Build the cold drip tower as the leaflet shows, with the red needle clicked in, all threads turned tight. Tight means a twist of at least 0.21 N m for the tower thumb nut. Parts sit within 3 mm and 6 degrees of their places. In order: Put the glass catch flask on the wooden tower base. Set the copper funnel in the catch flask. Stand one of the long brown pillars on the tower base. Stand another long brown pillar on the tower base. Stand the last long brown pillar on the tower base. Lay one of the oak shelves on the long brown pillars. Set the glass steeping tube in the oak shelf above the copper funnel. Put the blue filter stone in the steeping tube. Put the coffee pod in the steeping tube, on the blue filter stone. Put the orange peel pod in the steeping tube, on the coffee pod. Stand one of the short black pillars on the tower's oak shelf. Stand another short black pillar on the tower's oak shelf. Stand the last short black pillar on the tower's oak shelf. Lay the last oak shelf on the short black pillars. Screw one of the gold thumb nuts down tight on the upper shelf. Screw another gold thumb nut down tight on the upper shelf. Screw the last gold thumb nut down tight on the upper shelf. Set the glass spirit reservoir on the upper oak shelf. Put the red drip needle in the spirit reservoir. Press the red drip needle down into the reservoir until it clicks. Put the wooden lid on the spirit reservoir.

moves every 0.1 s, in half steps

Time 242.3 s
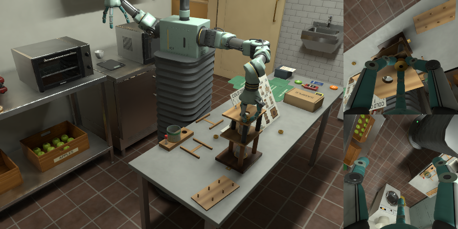C530 R419595683500600500584500446142t500418647i571541647m429541647e403560748 L587671540500600500426500433023t500520645i516490645m483490646e611612607

L500496503500640500500
L499496502500642500500
L499496502500642500500
L499496502500642500500
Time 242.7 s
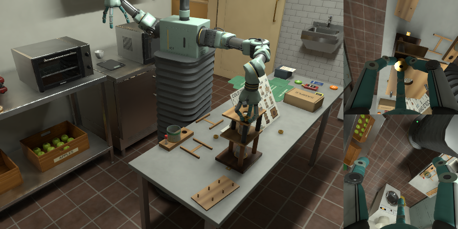C530 R419595683500600500584500446142t500418647i571541647m429541647e403560748 L586671540500600500400500508023t500520645i516491645m483490646e610610606

L499496504500640500500
L499496504500640500500
L499496504500632500500
L499496504500596500500
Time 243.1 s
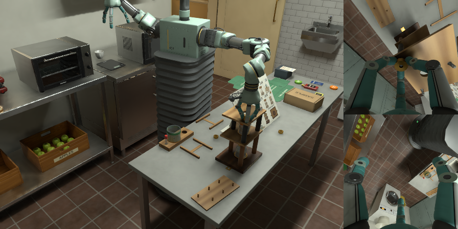C530 R419595683500600500584500446142t500418647i571541647m429541647e403560748 L586671540501600500436500577023t500520645i516491645m483490646e610609607

hold
L500496503500520500500
hold
hold
